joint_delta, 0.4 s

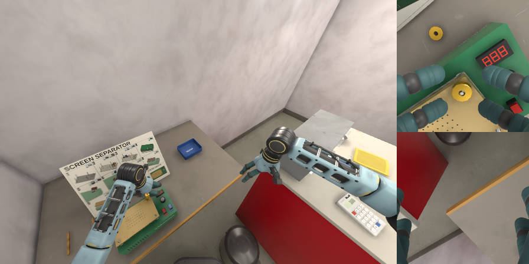R joints 47 61 -56 116 70 -94 -42, 418 -258 255, 0 0 -100, 0 100 0, 112, tips 19 -66 131, 19 66 131, -19 66 131, -19 -66 131. L joints -3 13 -7 109 13 -99 100, 405 242 120, 9 -1 -100, -1 -100 1, 29, tips 18 23 109, 19 -22 109, -19 -22 109, -19 22 109. Torso joints 921. Base. Head 0 43. Camera 136 -1 777, 73 0 -68, 0 -100 0

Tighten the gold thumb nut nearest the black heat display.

Rt500500500i500500500m500500500r500500500 L494401557508372473765501t500500500i500500500m500500500r500500500 B500500500
